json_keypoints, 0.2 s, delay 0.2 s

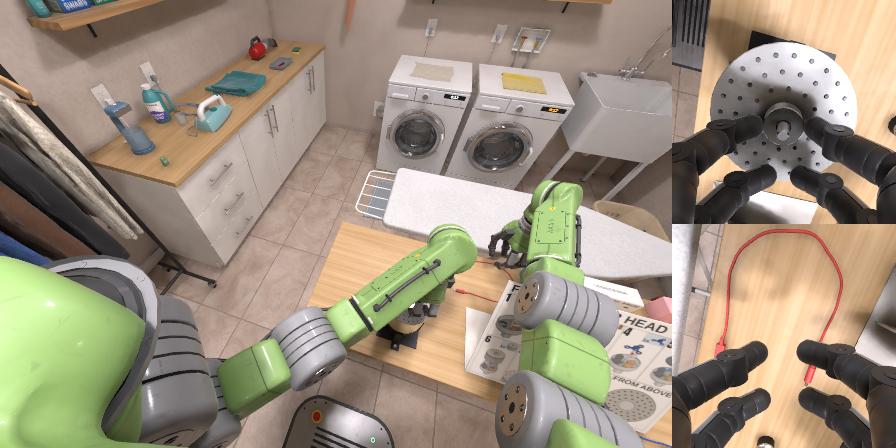R 657 -317 1011, 0 1 -100, -94 -33 0, 18, tips 18 -18 146, 18 16 145, -18 18 145, -18 -18 145. L 433 -94 1027, 0 0 -100, 97 23 0, 26, tips 18 21 147, 18 -22 148, -18 -12 144, -18 12 144. Base. Camera 107 22 1683, 60 20 -77, 32 -95 0
{"right": {"points": [657.3, -317.3, 1131.0, 675.5, -310.3, 1011.1, 639.3, -322.9, 1011.0], "thumb": [18.4, -17.8, 145.6], "index": [18.4, 16.5, 145.4], "middle": [-18.4, 17.6, 145.4], "ring": [-18.4, -17.7, 145.3]}, "left": {"points": [433.0, -93.8, 1146.5, 455.6, -88.2, 1026.6, 410.4, -99.0, 1026.5], "thumb": [18.2, 20.6, 147.3], "index": [18.4, -21.9, 147.7], "middle": [-18.4, -12.5, 144.2], "ring": [-18.4, 12.5, 144.1]}, "base": [0.0, 0.0, 0.000]}

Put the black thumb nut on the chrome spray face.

{"right": {"points": [657.2, -309.8, 1127.6, 678.2, -301.0, 1007.6, 636.1, -317.0, 1007.6], "thumb": [18.4, -20.9, 146.6], "index": [18.4, 20.5, 146.3], "middle": [-18.4, 20.6, 146.2], "ring": [-18.4, -20.7, 146.4]}, "left": {"points": [433.2, -93.8, 1157.8, 461.5, -87.5, 1037.7, 404.5, -99.3, 1037.8], "thumb": [18.2, 26.2, 146.4], "index": [18.4, -27.1, 146.3], "middle": [-18.4, -24.7, 145.8], "ring": [-18.4, 24.6, 145.7]}, "base": [0.0, 0.1, 0.000]}
